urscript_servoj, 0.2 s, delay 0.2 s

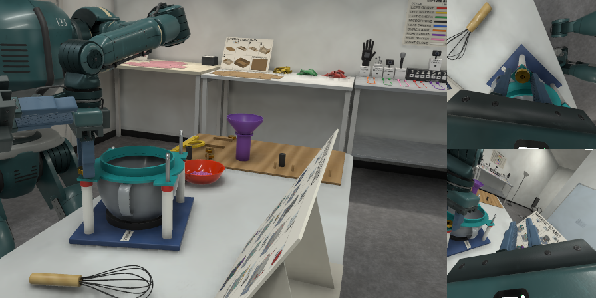R joints 70 57 -69 75 -12 61 -134, 568 -218 307, 24 97 -1, 69 -16 71, 20. L joints 100 -2 -103 81 -77 78 146, 421 -90 155, 0 -1 -100, -91 42 -1, 40. Torso joints 343. Base. Camera 1096 -540 439, -58 76 -29, 79 62 4
servoj([1.2132, 1.0020, -1.2038, 1.3058, -0.2159, 1.0590, -2.3385]) # right
rq_move(209) # right
servoj([1.7537, -0.0320, -1.8028, 1.4221, -1.3492, 1.3560, 2.5515]) # left
rq_move(163) # left
set_torso([0.343])
set_base([0.000, 0.000, 0.0000])

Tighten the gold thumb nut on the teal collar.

servoj([1.7691, -0.0364, -1.8210, 1.4215, -1.3298, 1.3409, 2.8824]) # left
